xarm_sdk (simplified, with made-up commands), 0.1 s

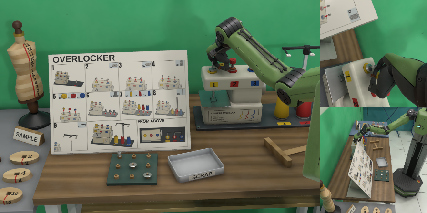R 627 -516 209, -15 -36 -92, 93 -38 0, 2, tips 18 34 107, 19 57 108, 6 44 68, -10 41 60. Base. Camera -71 756 856, 54 -69 -48, -80 -60 -3
arm.set_servo_cartesian([627.1, -515.8, 209.3, -179.9, 22.8, 67.8])
arm.set_gripper_position(16)
arm.move_thumb(17.9, 33.7, 106.6)
arm.move_index(19.2, 56.9, 107.8)
arm.move_middle(6.2, 44.2, 67.5)
arm.move_ring(-9.9, 41.2, 59.6)
base.move(0.0, 0.0, 0.0)

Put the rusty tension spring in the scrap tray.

arm.set_servo_cartesian([627.8, -515.5, 219.6, -180.1, 18.5, 61.7])
arm.set_gripper_position(1)
arm.move_thumb(17.9, 35.1, 106.0)
arm.move_index(19.5, 54.8, 106.7)
arm.move_middle(6.3, 44.3, 67.6)
arm.move_ring(-9.9, 41.2, 59.7)
